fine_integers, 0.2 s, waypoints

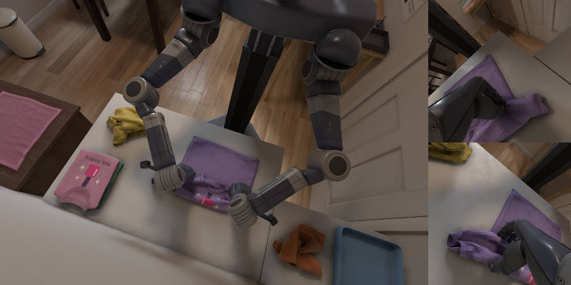R 521 -115 812, 32 -2 -95, -95 4 -32, 58, tips 15 11 124, 21 83 125, 4 85 125, -13 82 122, -28 83 109. L 493 142 803, 18 0 -98, 98 3 18, 0, tips 15 -39 126, 21 -50 126, 4 -51 126, -13 -47 122, -28 -49 109. Base. Camera 657 34 1615, -41 -9 -91, -37 92 7
52105,-11492,81158,-20035,20882,-3502,5808,1525,1098,12438,2136,8301,12508,385,8512,12518,-1283,8196,12196,-2759,8326,10930,49274,14243,80296,20969,21577,1884,0,1460,-3855,12573,2090,-5013,12552,428,-5052,12606,-1285,-4723,12207,-2798,-4949,10918,0,0,0

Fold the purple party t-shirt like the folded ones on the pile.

51799,-11460,80860,-20382,21249,-2841,4871,1525,1498,12438,2136,7701,12508,385,7912,12518,-1284,7696,12196,-2759,7826,10930,49272,14279,80249,20966,21586,1886,0,1578,-5576,12011,2000,-4156,12299,442,-4669,12430,-1280,-4793,12199,-2794,-5025,10917,6,-5,5
